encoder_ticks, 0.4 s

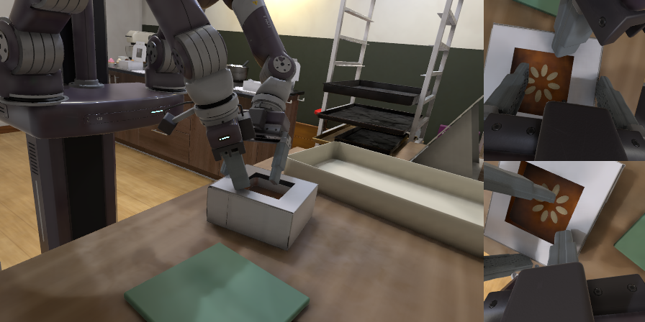R joints -5 42 -1 100 37 31 -66, 536 -74 89, 19 34 -92, 66 -74 -14, 0. L joints -12 29 31 80 -118 -37 56, 524 -27 87, 18 -58 -80, -98 -14 -12, 90. Torso joints 645. Base. Camera 826 -515 312, -52 79 -33, 81 58 9
1988,2522,2040,3183,2475,2405,1300,0,1915,2382,2404,2959,707,1632,2690,90,645,0,0,2048

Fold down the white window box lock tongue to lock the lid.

1991,2505,2037,3194,2467,2413,1306,0,1907,2326,2439,2993,751,1664,2631,90,645,0,0,2048
